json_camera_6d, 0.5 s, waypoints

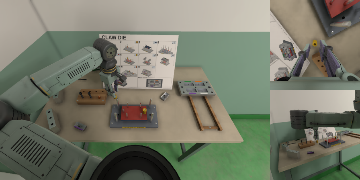R -113 7 634, 0 66 76, -50 65 -56, 30. Base. Head 0 49. Camera 545, 0 -66 -76
{"arm": {"position": [-0.113, 0.007, 0.634], "rotation": [0.864, 0.379, -0.332, -0.504, 0.654, -0.565], "gripper": 0.030}, "base": [0.000, 0.000, 0.000], "head": [0.001, 0.856]}

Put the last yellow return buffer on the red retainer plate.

{"arm": {"position": [-0.112, 0.026, 0.659], "rotation": [0.864, 0.383, -0.328, -0.504, 0.651, -0.568], "gripper": 0.030}, "base": [0.000, 0.000, 0.000], "head": [0.001, 0.856]}
